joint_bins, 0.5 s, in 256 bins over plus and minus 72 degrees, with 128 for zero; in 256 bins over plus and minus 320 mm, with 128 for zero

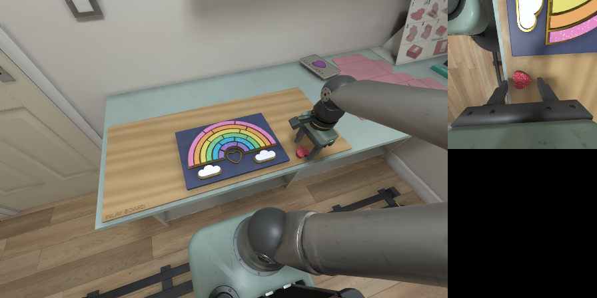R joints -45 -34 -74 133 -37 63 81, 252 -232 842, 0 0 -100, 100 4 0, 63. Torso joints 332. Base. Head -17 55. Camera 1 129 1333, 55 -17 -82, -30 -96 0

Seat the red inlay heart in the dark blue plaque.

125 128 124 130 126 125 129 146 128 128 128 128 128 128
